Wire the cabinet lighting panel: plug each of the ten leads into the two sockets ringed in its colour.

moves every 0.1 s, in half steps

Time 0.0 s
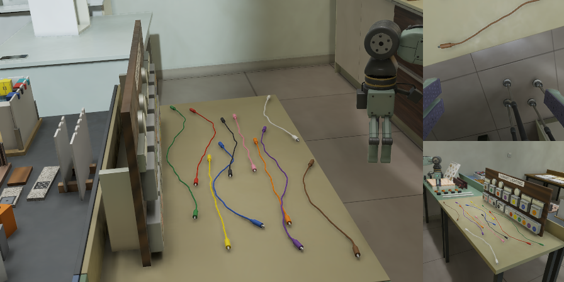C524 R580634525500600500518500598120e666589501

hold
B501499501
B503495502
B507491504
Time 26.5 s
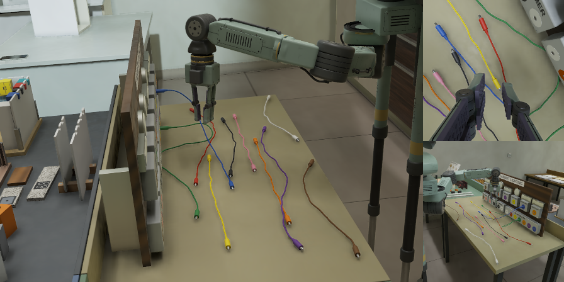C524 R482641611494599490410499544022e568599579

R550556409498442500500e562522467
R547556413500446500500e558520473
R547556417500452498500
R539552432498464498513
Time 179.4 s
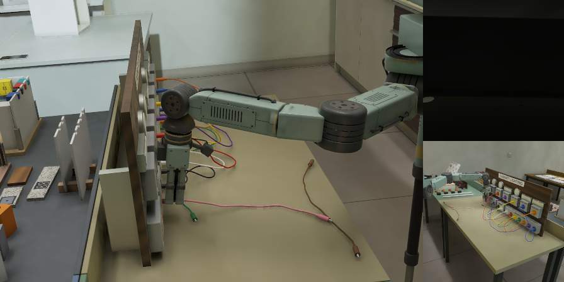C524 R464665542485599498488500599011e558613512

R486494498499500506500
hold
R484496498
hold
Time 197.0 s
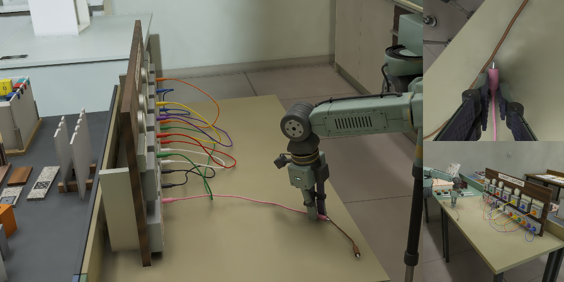C524 R548676533515599507438515423011e620598494

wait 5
R500502500
hold
hold
R494486499
R486470496500502500500
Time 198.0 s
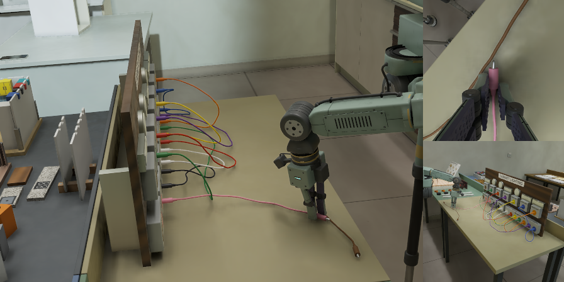C524 R548676533516599507438515423011e620597494

R469452492500512500500
R453444492500528500500
R441444491498544502500
R435448490496558503500
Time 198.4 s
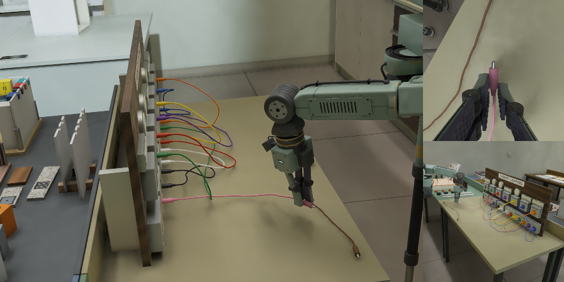C524 R538663531516599504424514437011e612594495

R431452489498564504500e438490508
R429456491498566504500e440492511
R429458491497566506500e444496511
R429460491499564506500e448500512
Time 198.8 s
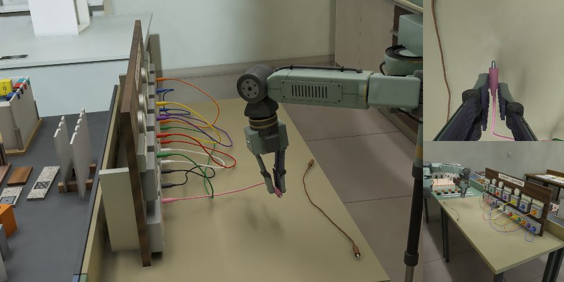C524 R523653529512599495402511481011e598593497

R425458489499566506500e450500512
R427462489499566506500e450502514
R427466491500564504500e452504514
R425466491501564504500e450506516
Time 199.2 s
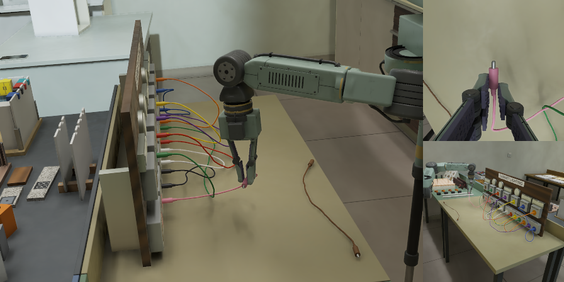C524 R506644526505599491405508530011e587593500

R421470488501566506500e449506518
R419478488501568506500e447510520
R421492490501566504500e449514520
R421508488501564504500e449520520
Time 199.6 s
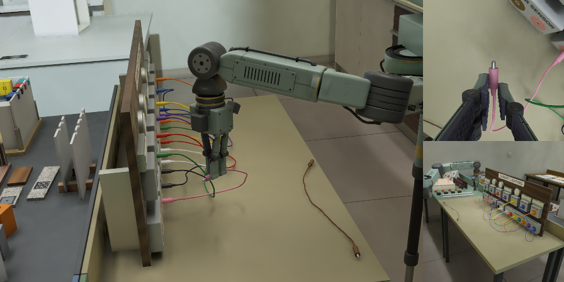C524 R488639524498600492432504573011e575596505

R435534490503562504500e460534511
R449556492503564504500e471542504
R461570493504560502500e484544500
R472574497502550502500
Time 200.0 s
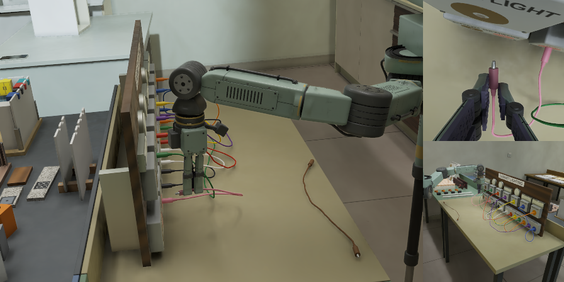C524 R477648522494600497467501594011e567604507

R480570498502534502500
R484564500502520502500
R486546500
R490528499
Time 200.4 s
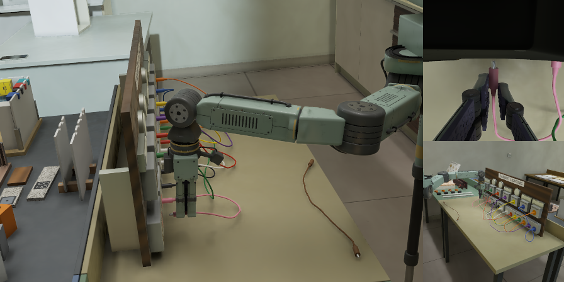C524 R472663522493600499489500599011e565612506

R494512499
hold
hold
hold
hold
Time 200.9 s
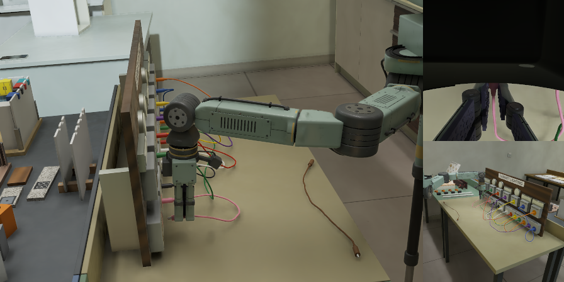C524 R471665522492600499489500599011e565613507

R494500497
R490500497500502498500
R488500499
R490500499498500500500
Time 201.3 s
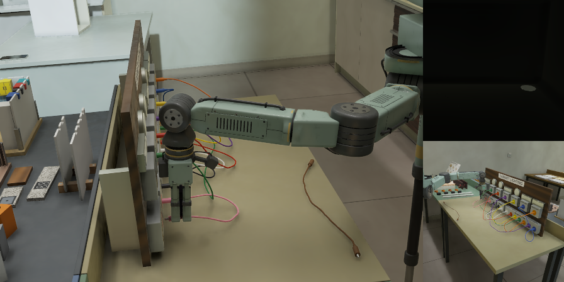C524 R469665521493600500490500599011e563613508

R492500499498500504500
R492500499499500506500
R492500499499500506500
R490500499499500506500
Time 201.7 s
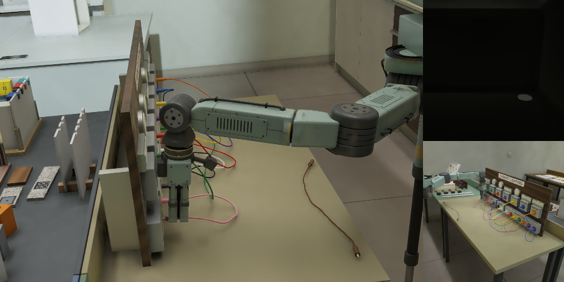C524 R468665521490599498489501599011e563614508

R488498501499500508500e506496497
R486496498499500510500e504492497
R484496498501500510500
R482494498501498510500
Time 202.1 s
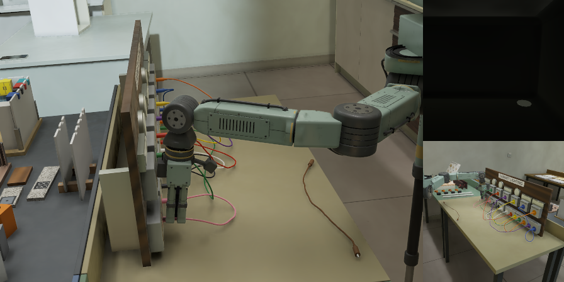C524 R466666521485599498489500599011e564613507

hold
hold
R486494500500500504500
R484494500
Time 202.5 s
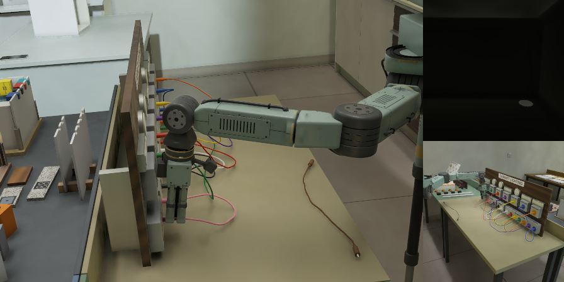C524 R466666521484599498489500599011e564614507

hold
hold
R490496499
R496498500500500502500
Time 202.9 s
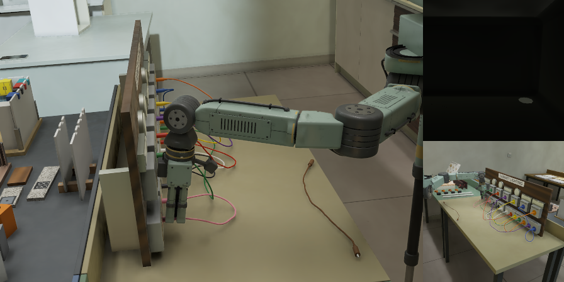C524 R466665521485599498489500599011e565614507

R500500500
R502500500
R502500500500500500500
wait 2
R502500500500500498511
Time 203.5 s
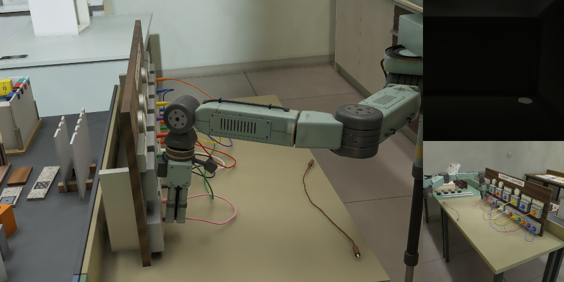C524 R466665521484599498489500599011e565614507

hold
hold
hold
hold
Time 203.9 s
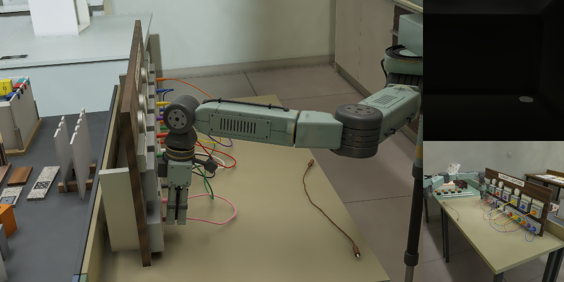C524 R467665521485599498489500599022e565614507

hold
R502490500
R506474499
R516458498500496500500
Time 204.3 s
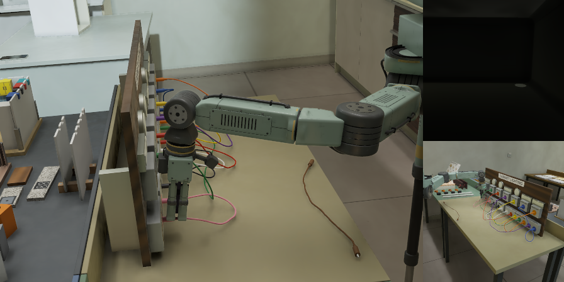C524 R468662521485599498489500599022e565612507

R527448493500492500500
R544452483500482500500e539470481
R568466470500470500500e560474469
R590478461500458498500e583480462
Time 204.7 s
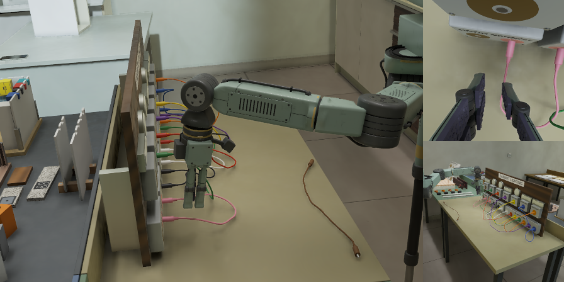C524 R480652516485599495471500596022e574607502

R604488454502450498500e593486461
R611496453502446498500e603490464
R617502454502444498500e604492471
R616504462502446496500e603494479
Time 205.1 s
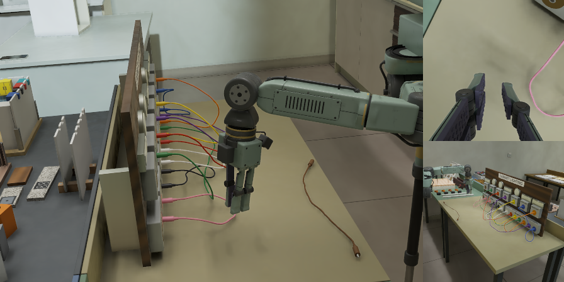C524 R505652506488599491436500576022e596604494

R617508466502444496500e605498485
R617510470502446498500e604498493
R620514477502446498500e607498499
R623516483502444496500e610500506
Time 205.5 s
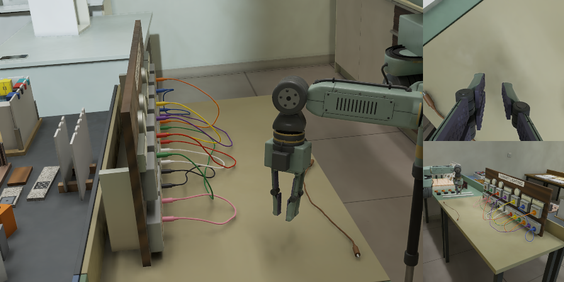C524 R530654501493599488410499544022e620604492

R620520489502444496500e605500513
R616524494502448498500e604506519
R605526499502454498500e596510522
R591528501502466498513e582512524
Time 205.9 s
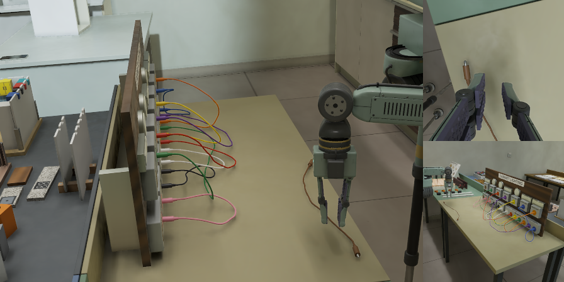C524 R552658500498599487401499512022e643605496

R572530501500480498500e570514523
R552530502500490498500e548514518
R528524501
R514518502
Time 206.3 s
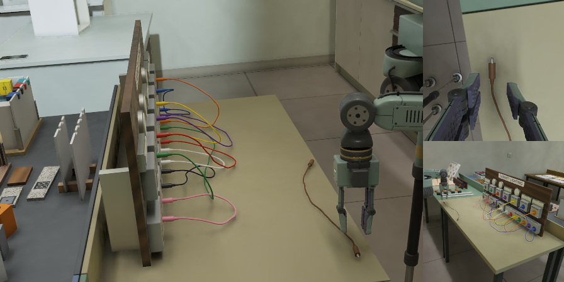C524 R565665500499599487400500502035e655608501

R504508500
hold
hold
R500516500500500500482
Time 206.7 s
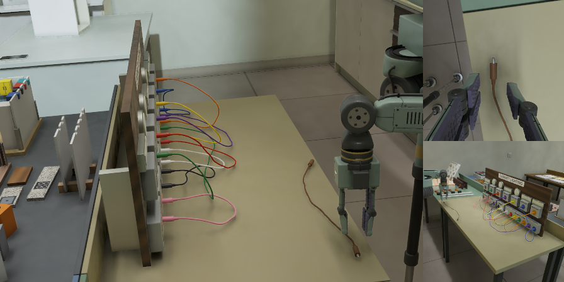C524 R565666500500599487400500502035e655608501

R500534498
R500540498
R500538500
R500530500
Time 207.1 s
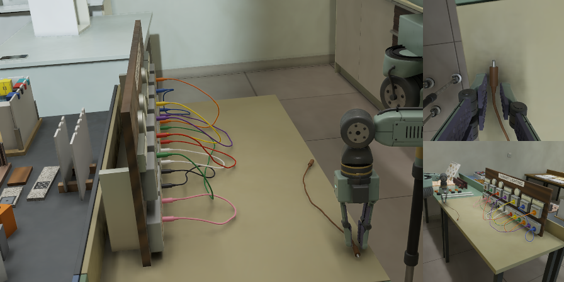C524 R565673500500599488400500502017e655613500

R500520500
R500508502
R500502500
R500502500500500500483
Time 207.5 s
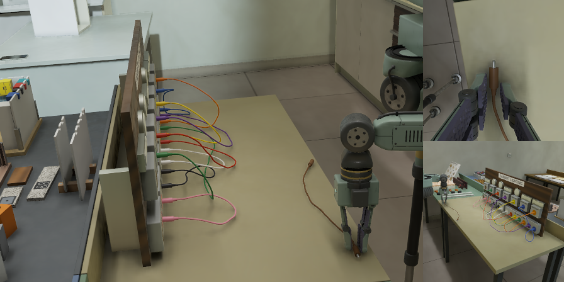C524 R565676500500599488400500502017e655614500

hold
hold
hold
hold
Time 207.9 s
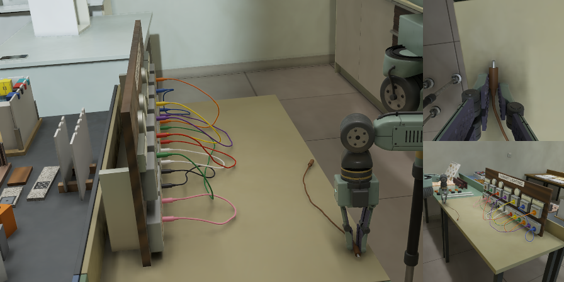C524 R565676500500599488400500502011e655614500

hold
hold
hold
hold
hold
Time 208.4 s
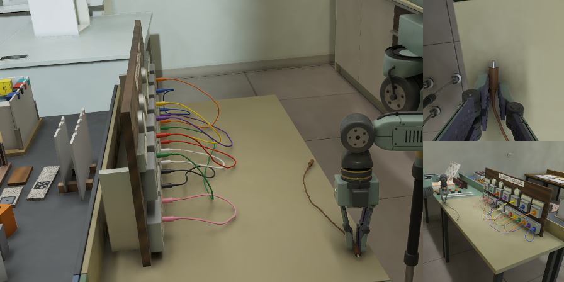C524 R565676500500599488400500502011e655614500

R492486499e490486497
R480470500500502500500e477476493
R456462499500512500500
R432462498500522500500
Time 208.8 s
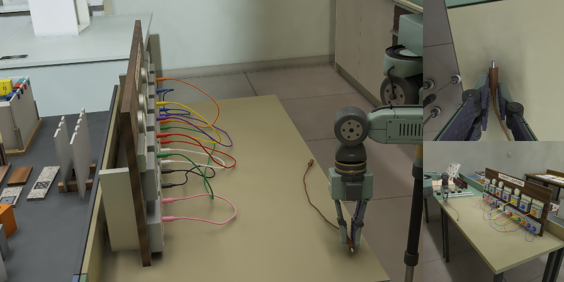C524 R560671500499599488400500506011e650611498

R409466499500538500500
R395472499500552500500e406492474
R389478502500558500500e400492480
R387482504500560502500e401496486
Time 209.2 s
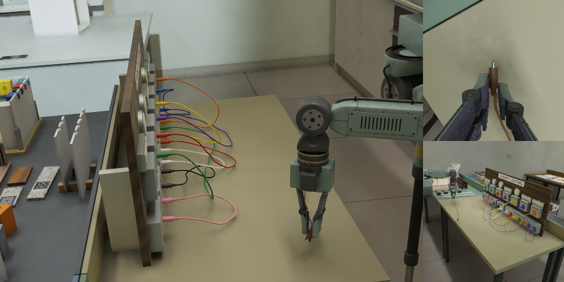C524 R538664500496599489409501541011e629609493

R386486506500560502500e400502492
R388490510500560502500e402502498
R385492514500560502500
R387494516498558502500
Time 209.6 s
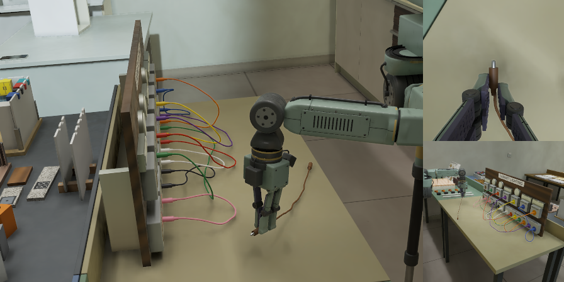C524 R512661502492599493436500577011e606609492

R391496519498558502500
R388498522500560502500e398506524
R399500520500552502500e412502527
R407502515500544502500e413506532
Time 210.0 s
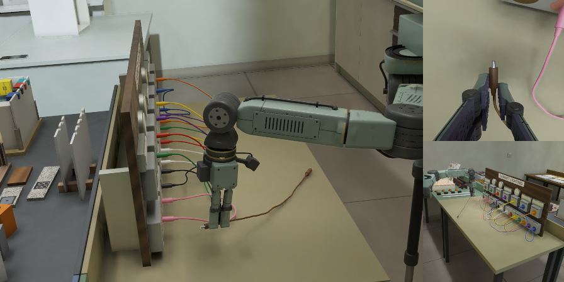C524 R489661506490599498475500597011e584611497

R422510509498530502500e432506530
R437516504498516502500
R458518499
R478520497
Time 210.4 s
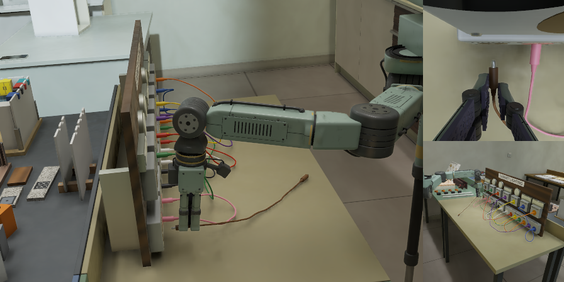C524 R474663508489599499489500599011e571613503

R490512497
hold
hold
hold
hold
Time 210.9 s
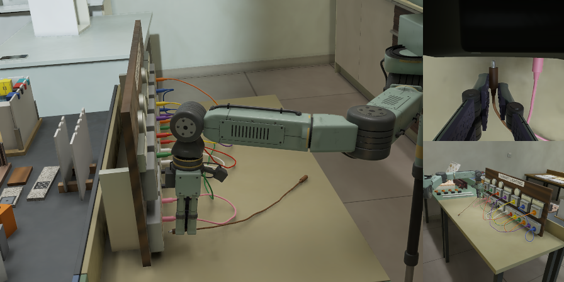C524 R473665508489599499489500599011e570613503

R494502499
R490502499
R488500499
R490498499
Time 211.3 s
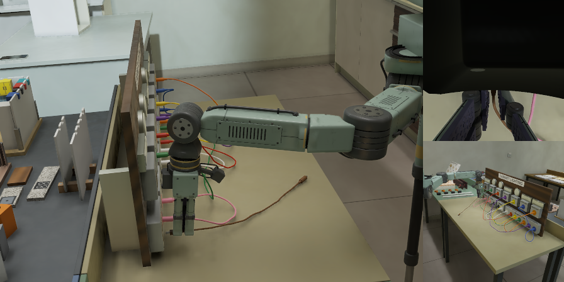C524 R471665507489599499489500599011e568614504

R492500499
R492500499
R492500499500502502500
R490500501
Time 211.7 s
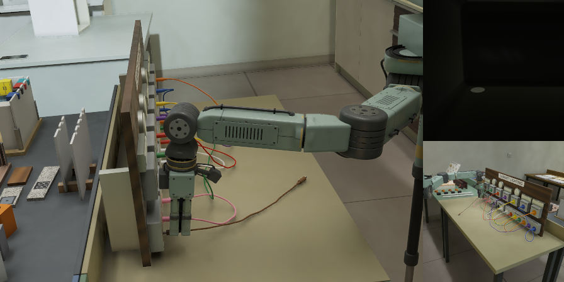C524 R470665507489599499490500599011e567614505

R488500501500500504500
R486500498499500506500
R486498498499500508500
R484498498499500508500
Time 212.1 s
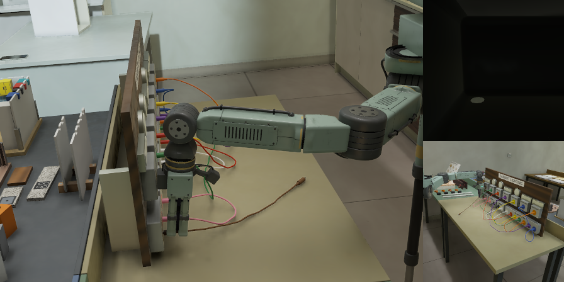C524 R468665507486599499490500599011e566614505

R488498501499500508500
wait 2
R494498499500500504500
R496500500500500502500
R500500500
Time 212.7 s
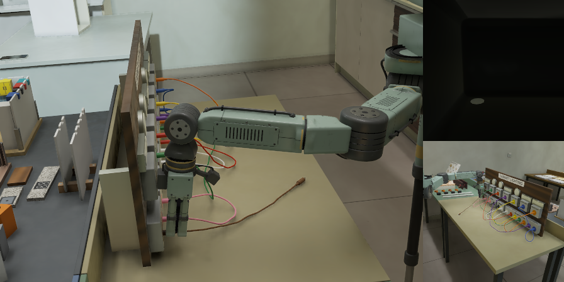C524 R468665507485599498490500599011e567615505

R502500500
R502500500500500500500
R502500500
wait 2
R502500500500500500511
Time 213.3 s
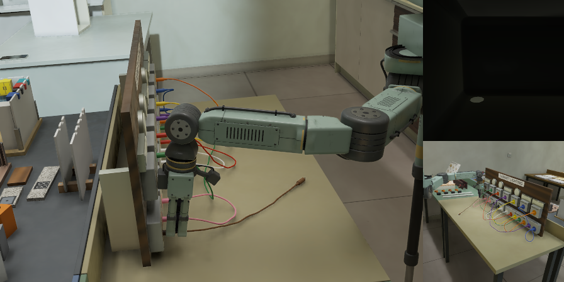C524 R468665507485599498489500599011e567615505

hold
hold
hold
hold
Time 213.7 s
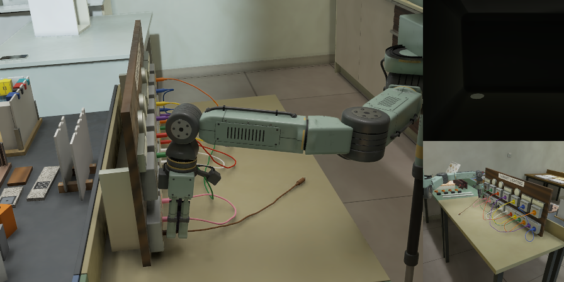C524 R468665507485599498489500599022e567615505

hold
R504492500
R508476501e504478499
R522456505500506500500
R541442511500518500500
